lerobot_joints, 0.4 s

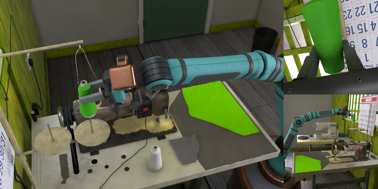R joints -57 20 60 -30 28 31, 649 803 498, 71 65 -26, -68 74 0, 42. Camera 111 1227 1077, 45 -60 -66, -80 -60 -1
{"j1.pos": -56.9, "j2.pos": 20.3, "j3.pos": 59.8, "j4.pos": -29.9, "j5.pos": 28.4, "j6.pos": 30.7, "grip.pos": 38}

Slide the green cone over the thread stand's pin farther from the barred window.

{"j1.pos": -56.9, "j2.pos": 19.1, "j3.pos": 67.5, "j4.pos": -37.4, "j5.pos": 22.9, "j6.pos": 39.0, "grip.pos": 32}
